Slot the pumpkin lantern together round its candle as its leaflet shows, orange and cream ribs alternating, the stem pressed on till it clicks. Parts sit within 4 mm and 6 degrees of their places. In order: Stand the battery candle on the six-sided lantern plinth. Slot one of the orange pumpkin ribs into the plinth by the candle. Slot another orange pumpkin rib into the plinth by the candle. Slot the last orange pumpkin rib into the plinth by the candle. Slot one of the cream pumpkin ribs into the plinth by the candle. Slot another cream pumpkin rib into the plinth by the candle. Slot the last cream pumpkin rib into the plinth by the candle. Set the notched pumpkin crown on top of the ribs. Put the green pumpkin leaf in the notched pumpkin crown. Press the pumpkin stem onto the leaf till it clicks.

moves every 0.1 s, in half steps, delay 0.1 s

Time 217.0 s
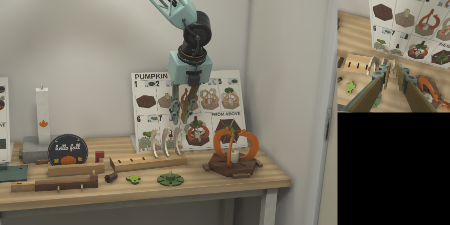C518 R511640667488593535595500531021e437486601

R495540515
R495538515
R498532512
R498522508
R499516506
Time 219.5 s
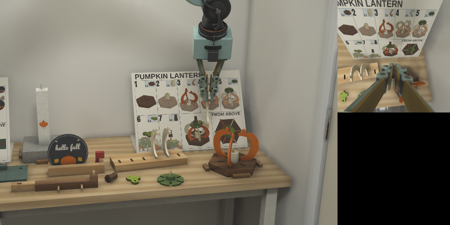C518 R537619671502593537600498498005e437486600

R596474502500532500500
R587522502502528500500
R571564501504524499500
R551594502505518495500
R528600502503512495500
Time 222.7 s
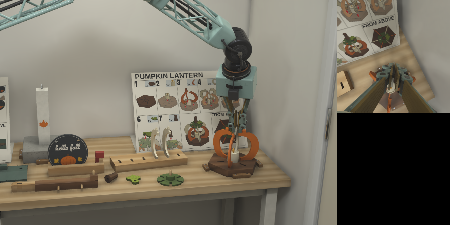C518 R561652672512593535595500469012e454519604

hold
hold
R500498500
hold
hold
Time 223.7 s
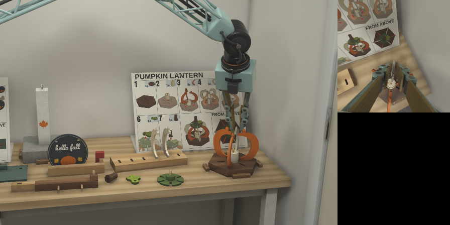C518 R560643668513593536595499469021e452512602

R454416466498488502500
R432432472498482502500
R415452478498476502500
R402478488498470500500
R399500495498468500500
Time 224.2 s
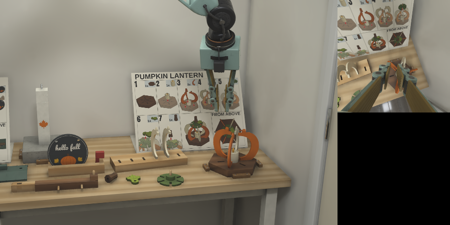C518 R543625661510592537599495484021e440488595

R396520501497466504500
R396530507496464507500
R400536510496466509500
R402536510496466509500
R414534509498470510500
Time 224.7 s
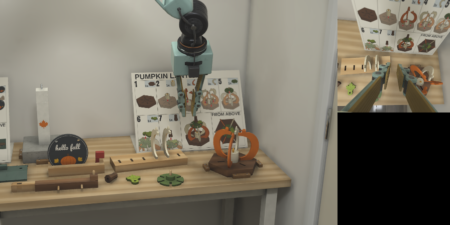C518 R512632662497593537598496517021e431477597

R430534510498476508500
R451530508499482506500
R472522508499490504500
R489514504
hold
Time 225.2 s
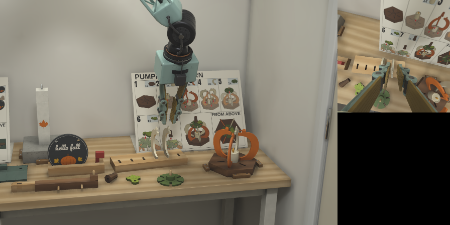C518 R501639664490593535595499530021e431478600

hold
hold
R499510504500498502500
R496520507
R496536511500498502500
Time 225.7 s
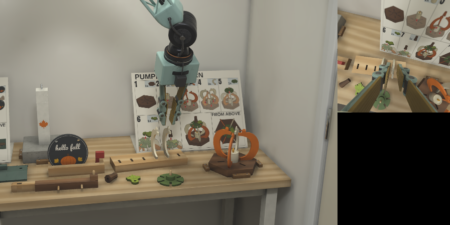C518 R501640664489593535595500531021e432479600

R495542513
R497538516
R495528513502500500500
R496520507
R499516504
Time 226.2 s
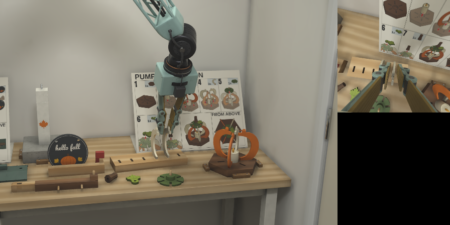C518 R499650668487593535595501532021e435486604

R499508504
hold
hold
R500498500500500500479
hold
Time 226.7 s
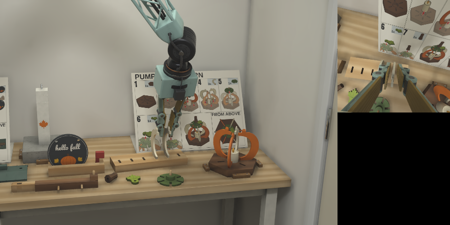C518 R499651668487593535595501532021e436487605

R500500500
hold
hold
hold
hold
hold
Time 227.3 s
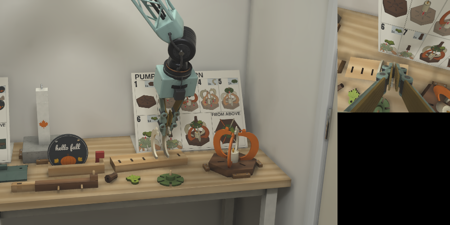C518 R499651668487593535595501532005e436487605

R500484500
R502468500498502500500
R509454496496510501500
R520454494493520505500
R526462491491528506500
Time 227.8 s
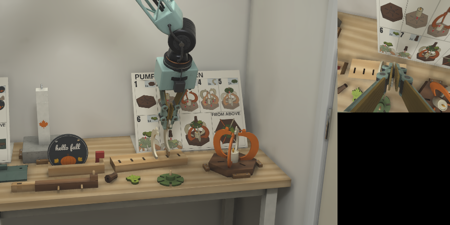C518 R501644668489593534597502526005e433483604

R530472492489534504500
R532476492489536502500
R533476490490536500500
R531478490492536498500
R531478490493536496500
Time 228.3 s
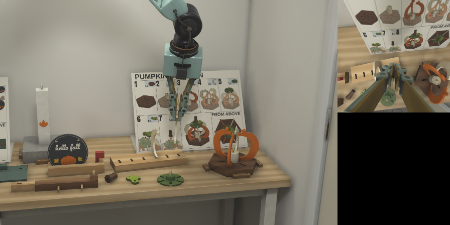C518 R509636665496596528600507493005e431480603

R533478490495538495500
R533478490495538495500
R533478490495536495500
R533480490497536495500
R533480490497538493500
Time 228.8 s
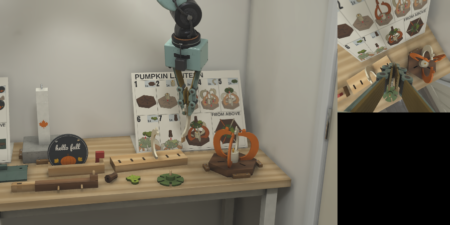C518 R518630663508597524591503459005e428476603

R531480490499538494500
R531478490499536494500
R533478490499536496500
R533478490499538496500
R533480490499538496500
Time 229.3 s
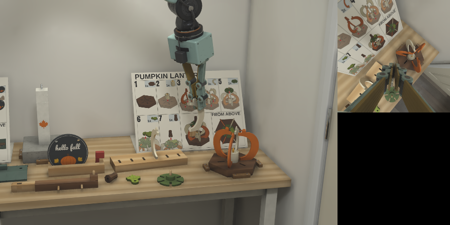C518 R527624660519596519571500429005e425473603

R531480490499538496500
R533480490498538498500
R533478490498536498500
R533480490500536500500
R533480490500538500500
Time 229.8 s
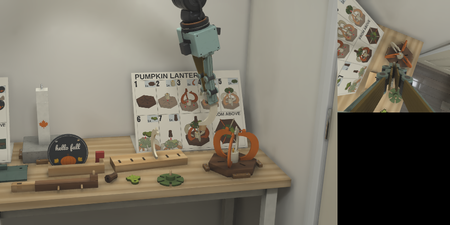C518 R536619657525596511541500409005e425474604

R533480490498538500500
R530480492496538499500
R531480490496538499500
R533480490496536499500
R533480490496536501500
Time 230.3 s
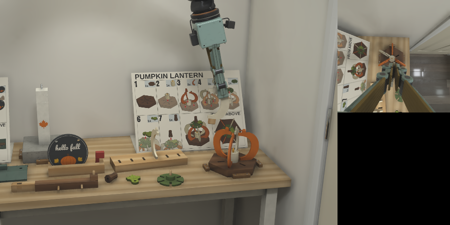C518 R545613654526597500506499400005e428478606

R531480490496538501500
R533484490494538499500
R533486490495536497500
R533490490495536495500
R533498490495536495500
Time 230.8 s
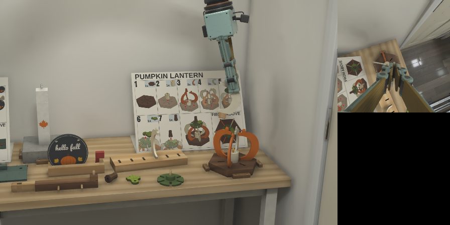C518 R554608652523597489471496404005e434488610

R531506490495536495500
R533520489495536493500
R533532490496536489500
R531558490496534489500
R526582491497532487500
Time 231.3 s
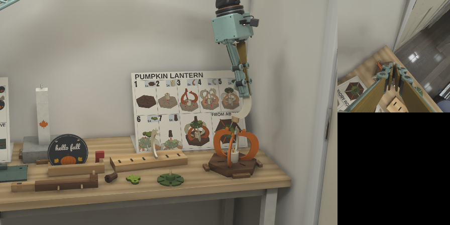C518 R562612649522595478439496421005e441502615

R522602492496524489500
R515606497498514491500
R508598500499506494500
R502584498501502494500
R500558500
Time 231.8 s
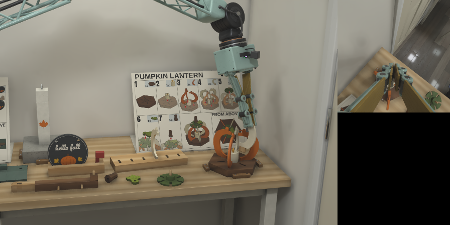C518 R566638648523593472426498433005e447520619

R498540500
R498520502
R500508502
hold
hold
